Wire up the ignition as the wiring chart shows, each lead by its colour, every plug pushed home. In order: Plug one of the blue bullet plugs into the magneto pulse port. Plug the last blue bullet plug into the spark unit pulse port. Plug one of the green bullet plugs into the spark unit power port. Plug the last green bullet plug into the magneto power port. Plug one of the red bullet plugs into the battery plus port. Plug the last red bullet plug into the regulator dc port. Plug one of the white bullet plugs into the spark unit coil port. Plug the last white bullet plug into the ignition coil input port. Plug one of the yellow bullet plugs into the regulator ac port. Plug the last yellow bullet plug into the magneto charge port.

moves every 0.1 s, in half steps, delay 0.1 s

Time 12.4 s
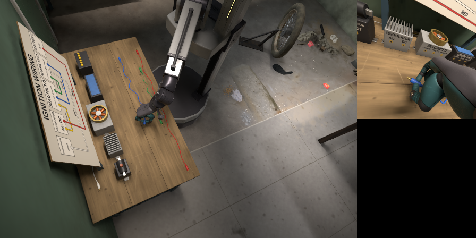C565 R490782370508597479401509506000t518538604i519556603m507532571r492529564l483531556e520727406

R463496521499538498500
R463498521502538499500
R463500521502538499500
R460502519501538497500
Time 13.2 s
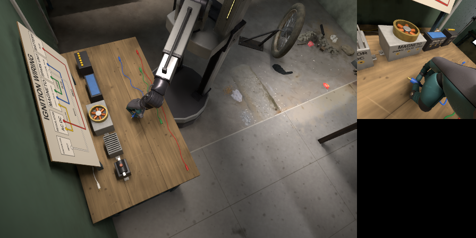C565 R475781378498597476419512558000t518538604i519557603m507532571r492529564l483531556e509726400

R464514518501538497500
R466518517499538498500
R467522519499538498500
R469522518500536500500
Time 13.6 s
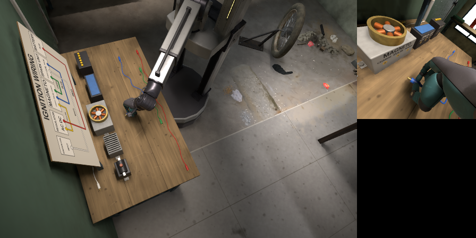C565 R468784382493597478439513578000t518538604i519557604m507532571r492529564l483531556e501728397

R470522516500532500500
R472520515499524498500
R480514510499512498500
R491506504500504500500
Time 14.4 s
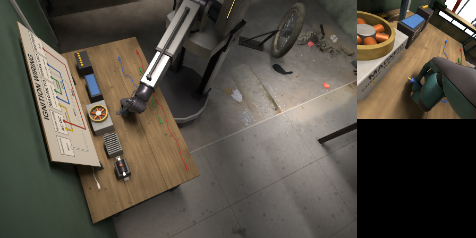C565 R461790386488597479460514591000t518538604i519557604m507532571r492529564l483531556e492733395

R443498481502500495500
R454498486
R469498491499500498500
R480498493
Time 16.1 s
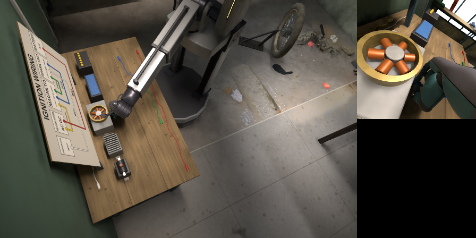C565 R446789381489598481466514593000t516538604i519557604m507532571r492529564l483531556e477732387

R483502494
hold
hold
hold
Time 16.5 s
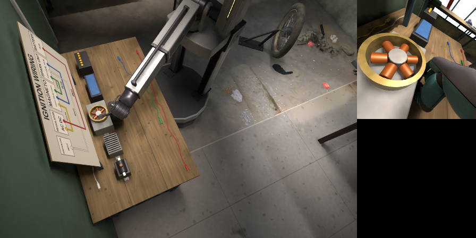C565 R445789380489598482470514594000t515538604i519557604m507532571r492529564l483531556e475732385

R496500500500494500500
R499500503500488500500t506518484
R501500504499486498500
R503500503499488498500
R501500502500492500500
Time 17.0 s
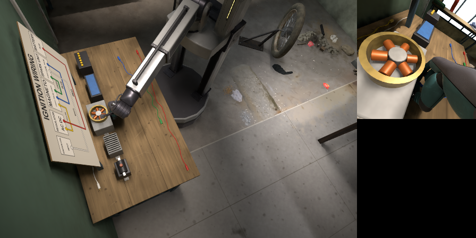C565 R445789381489598481465514593000t516538604i519557604m507532570r492529564l483531556e476732387

hold
hold
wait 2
Rt502510492i502493496
R498500501t499500500i500499500r500500501
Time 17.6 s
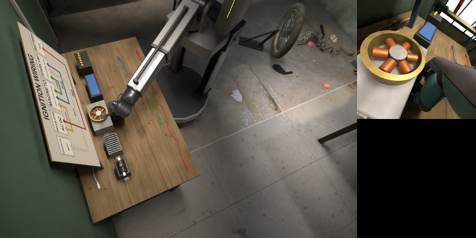C565 R446789381491598481461514591000t518538604i519557604m507532570r492529564l483531556e477732388

Rt500499500i500501500r500500499
Rr500500499
Rt500499500i499501500r500500499
Rt500498500
Rt500495500i499505501m500500501r500500501
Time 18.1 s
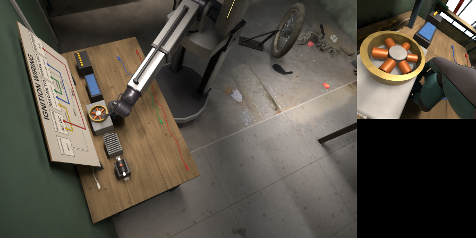C565 R446789381490598481461514591000t518536605i519559604m507532570r493529564l483531556e477732388

Rt500494500i499505501m500500506r499501507l500500502
Rt500497499m500502510r499501505l500500509
Rt500500499i500501500m500501508r499502509l500500510
Rm500501504r500502507l500501508
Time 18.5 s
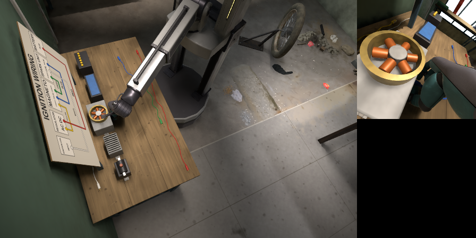C565 R446789381490598481461514591003t518531604i518564605m507533578r492530570l483531562e477732388

Rt500501500i500499499m500501503r500500505l500501505
Rm500501503r500501503l499501504
Rm500501503
R500496500m499501503l500501502
R501486502m499501503l500501502
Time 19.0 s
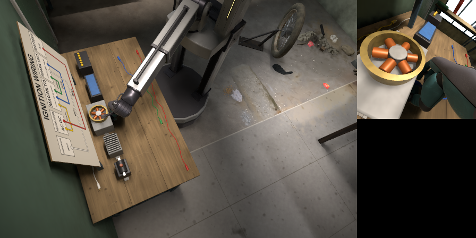C565 R446789381490598481461514591002t518532604i518563605m507534582r492531577l482532569e477732388

R511478513499502498500m500501503
R527474531500508500500m500501502
R536474555502516499500m500502502
R536472576503522501500
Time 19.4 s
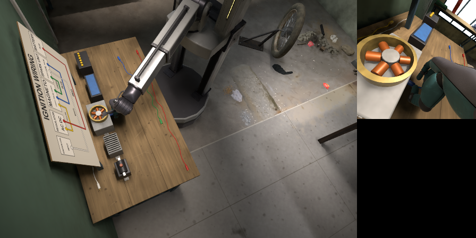C565 R447786382491598481462514591002t518532604i518563604m506535585r492532578l482533570e479729390

R515478591503528501500
R487488599503530501500
R464496602502528499500
R456500603502528499500
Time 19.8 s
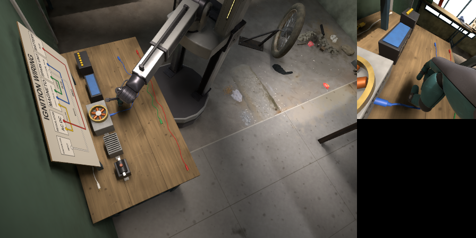C565 R452781401486598484480513597003t518532604i518563604m506536587r492532578l481533571e481725404

R458500597503526501500
R464500591503522501500
R474500568503516501500
R487502533
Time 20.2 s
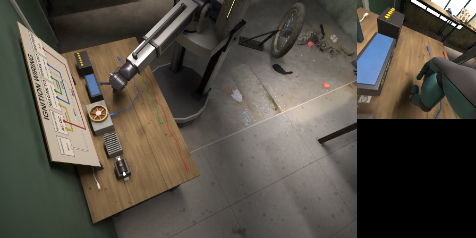C565 R445781419483598487496513599003t518532604i518563604m506536587r492532578l481533571e472725420

hold
hold
hold
B499502500
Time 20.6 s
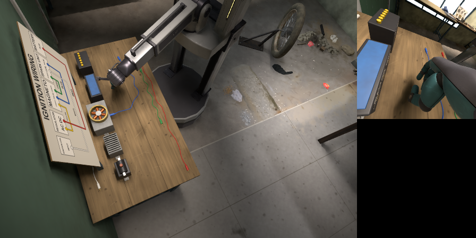C565 R442781426482598488501512599003t518532604i518563604m506536587r492532578l481533571e471725423

B497507500
B494515500
B490524500
B487532500
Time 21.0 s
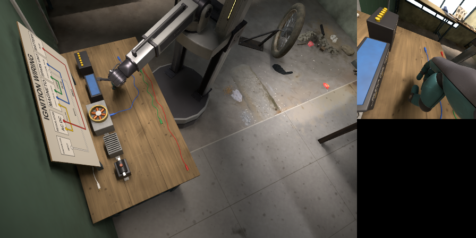C565 R445781425483598489501512599003t518532604i518563604m506536587r492532578l481533571e474725421

B484538501
B482543501
B481548500
B479551500
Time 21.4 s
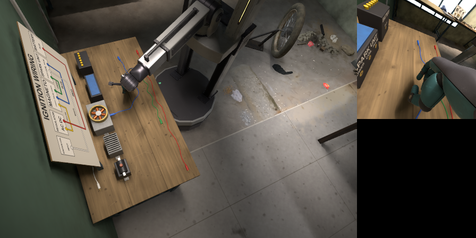C565 R461781419483598489501512599003t518532604i518563604m506536587r492532578l481533571e489725416

B478552500
B478553500
B479552501
B480549501
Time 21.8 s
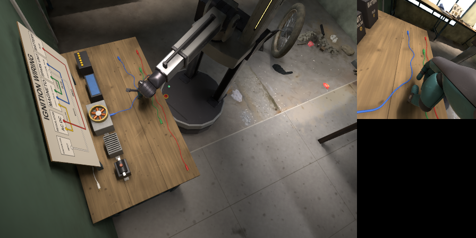C565 R480781413482598489501512599003t518532604i518563604m506536587r492532578l481533571e511725408

B482544500
B484539500
B486533500
B489526500
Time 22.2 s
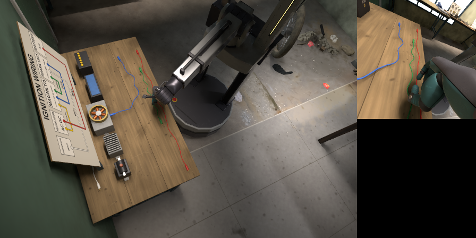C565 R500781405482598489501512599003t518532604i518563604m506536587r492532578l481533571e530725401

B493517500
B497508500
hold
hold
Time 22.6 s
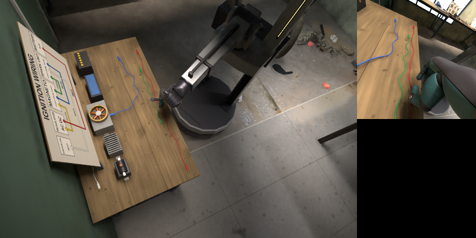C565 R510781402482598489501512599003t518532604i518563604m506536587r492532578l481533571e538725398

hold
hold
hold
hold
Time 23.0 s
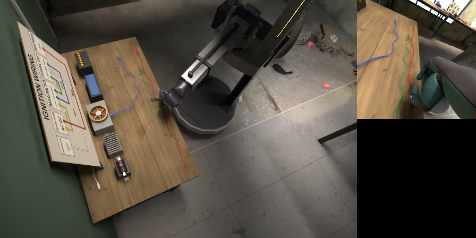C565 R510781402482598489501512599003t518532604i518563604m506536587r492532578l481533571e538725398

R479500523500504500500
R456500549500510500500
R437500571500520500500
R430500580503528501500
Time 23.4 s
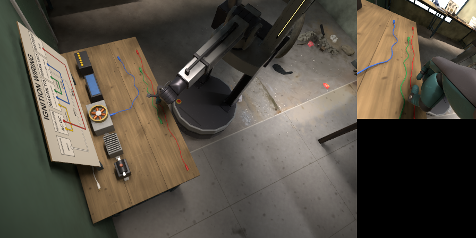C565 R504781408482598489505512599003t518532604i518563604m506536587r492532578l481533571e534725402

R426500586503532501500
R425500589503532501500
R425500589503532501500
R424500587503532501500
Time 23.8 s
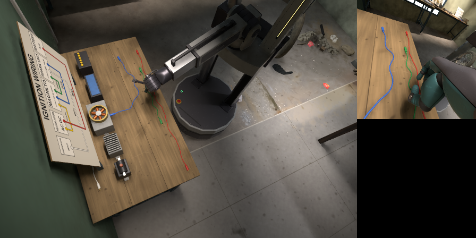C565 R489781427480598495527511596003t518532604i518563604m506536587r492532578l481533571e517725414

R424500587504532500500
R424500587504534500500
R424500587503532501500
R424500587503532501500
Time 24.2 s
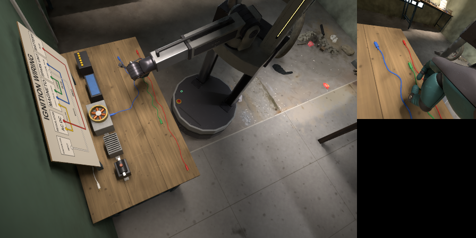C565 R475781443480598500547509588003t518532604i518563604m506536587r492532578l481533571e498726427

R424500587504532500500
R424502587504532500500
R425510584503534501500
R428522581503534501500
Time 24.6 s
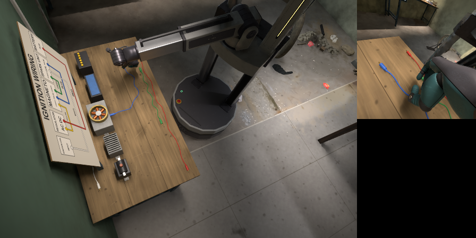C565 R460781462481598507566508575003t518532604i518563604m506536587r492532578l481533571e477727442

R437538571504530500500
R449548558504524500500
R463544542503516501500
R475532529501508502500
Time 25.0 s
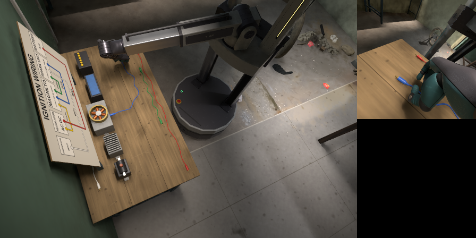C565 R446789478483598513581507558003t518532604i518563604m506536587r492532578l481533571e459734456

R487516516
hold
R499500498500500500500
hold
R499500498500502500500
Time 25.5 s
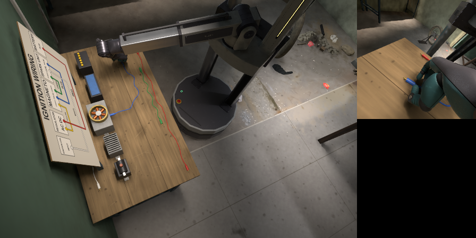C565 R443793481483598513583507556003t518532604i518563604m506536587r492532578l481533571e455738460

R497510508500506500500
R495520515500512500500
R495524510
R499520503500504500500
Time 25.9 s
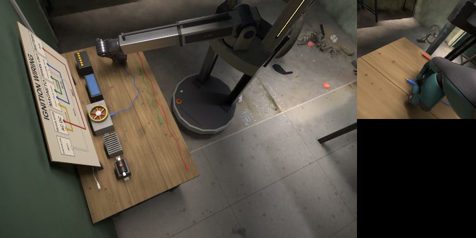C565 R443795483483598514585507552003t518532604i518563604m506536587r492532578l481533571e453740462

R500514500
R500510500
hold
hold
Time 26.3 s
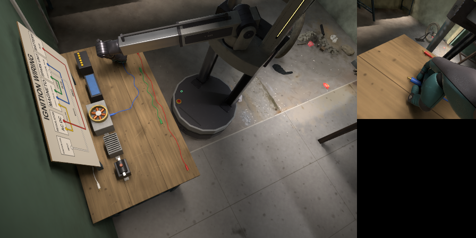C565 R442798484484598514586507550003t518532604i518563604m506536587r492532578l481533571e453743462

hold
Ri500500501
hold
R501500497
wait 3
Rt500503500i500497500
Rt500505500i501495499
hold
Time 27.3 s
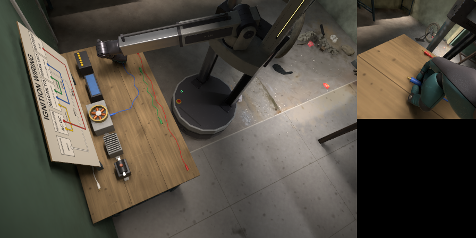C565 R443798483484598514586507551002t518533604i518562605m506536587r492532578l481533571e453743462

Rt500503500i501495499
R499500498t500502498i500497498m500500499l501500500
R499502498t501509494i501491494m500498496r500499496l501499497
Rt502515489i503486489m500498496l502499496
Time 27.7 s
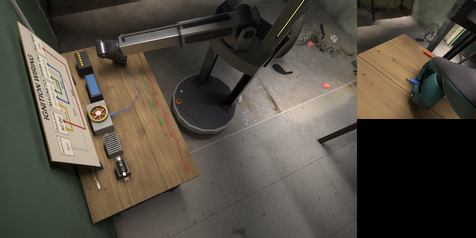C565 R443798483484598514586507550000t517536605i519558604m506536587r492532578l482533571e453743462

Rt502516489i503485489m500498496r500499496
Rt502518489i503485490m500498496r500499496l502500496
R500502500m500498496r500499496l501499496
Rt502518488m500499496r500499496l501499496
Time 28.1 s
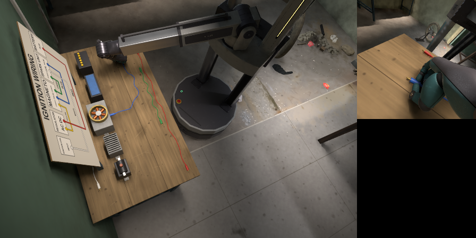C565 R443798483484598514586507551000t518537604i520556602m506534582r492531574l483531566e453743462

Rm500499496r500499496l501499496
Rm500499496r500499496l501500496
Rm501499496r500499496
Ri503486491m501499496r500499496l500500498
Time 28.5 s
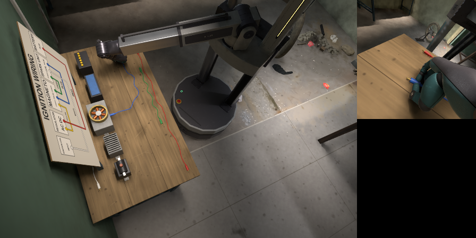C565 R443798483484598514586507551000t518537604i520556602m506533577r492529570l483530561e453743462

Rm500500496r500500496l500500498
hold
R499494498
R499486498t503518487i503486491m500501498r499500497
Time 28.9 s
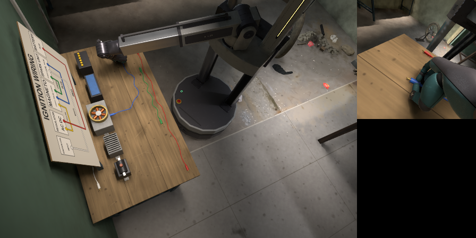C565 R443798483484598514586507551000t518537604i519556602m507532572r492529565l483530557e453743462

R500474494500494500500
R499462487500484500500
R497454482500474500500
R497454480499466503500
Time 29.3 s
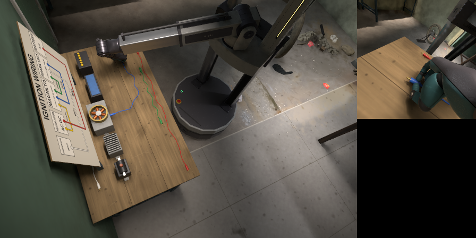C565 R443794483483598514584507553000t518537604i519556603m507533570r492529564l483530557e454738461

R496458478499462503500
R497464475498462501500
R495470470498462501500
R493478466499460503500
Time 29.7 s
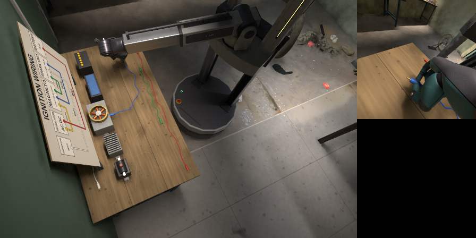C565 R442784478479598507567509574000t518537604i519556603m507533570r492529564l483530556e460730456

R494486462499460503500
R494494455498460501500
R493498453498460501500
R491500454498460501500
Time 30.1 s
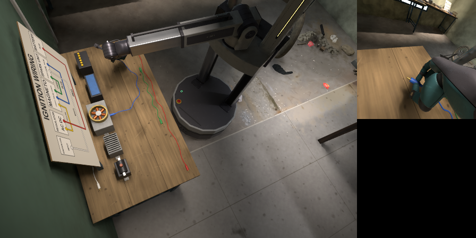C565 R440781470478597500543510590000t518537604i519556603m507533570r492529564l483530556e467727449

R490500452498460501500
R490502452498462501500t502518486i503486492
R492504452498462501500
R491506454498460501500
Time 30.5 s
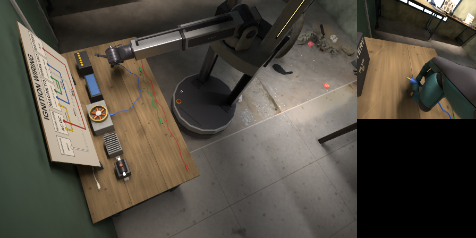C565 R438781460479597492515511598000t518538604i519556603m507533570r492529564l483530556e472727442

R492512456496460501500
R493518458496460501500
R493522460498460501500
R491524460497460499500
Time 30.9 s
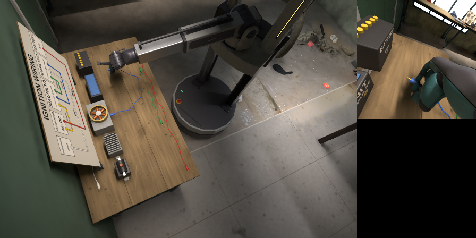C565 R437783451481597486490512599000t518538604i519557603m507533570r492529564l483530556e477728438

R491524460497466499500
R493524464498472501500
R494518472498482501500
R497508486
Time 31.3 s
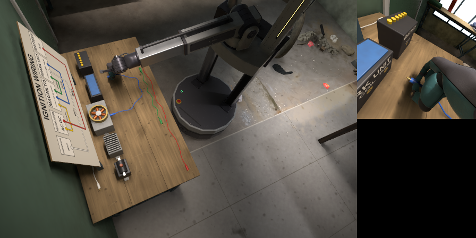C565 R435789442487597480463513592000t518538604i519557603m507533570r492529564l483530556e479732436

hold
hold
hold
hold
R478498493501500497500
